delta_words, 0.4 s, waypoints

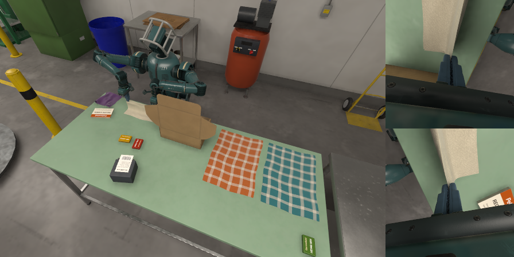R -480 948 1162, 1 100 0, -36 0 -93, 2. L -235 947 1069, 0 100 -1, 36 1 93, 2. Base. Camera 1857, 2 74 68, 100 -2 0

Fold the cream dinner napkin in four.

R right 12 down 35 away 33 tipaway 0 close 2 L right 12 down 35 away 32 tipaway 0 close 1 B500500500
